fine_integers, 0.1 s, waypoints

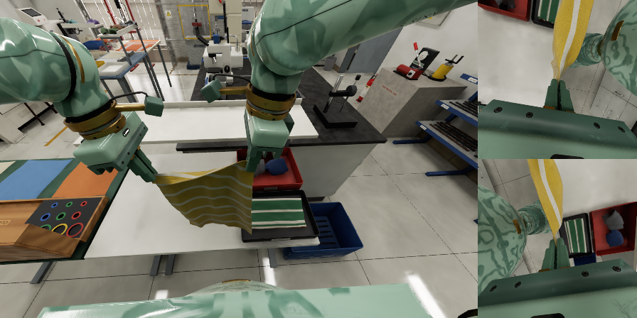R 320 -40 438, -5 14 -99, 100 0 -5, 2. L 324 175 413, -4 -17 -98, -100 0 4, 3. Base. Head -3 48. Camera 112 -4 686, 67 -3 -74, -5 -100 0
31975,-4009,43841,-21337,-21233,-975,192,32427,17547,41287,21135,-21149,1358,293,0,0,0,-514,8362

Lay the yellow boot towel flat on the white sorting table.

31405,-3425,43490,-21347,-21292,-1055,47,31851,18191,40835,21150,-21173,1411,616,20,33,2,-537,8376
